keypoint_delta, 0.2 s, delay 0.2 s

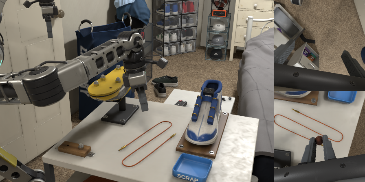R 21 469 952, 21 98 -2, 0 -2 -100, 17. L -401 374 1528, 0 100 0, -26 0 97, 110. Base. Camera 633, 0 40 92, 100 1 0

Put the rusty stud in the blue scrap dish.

R550547435529492481529493514 L500500500 B500500500
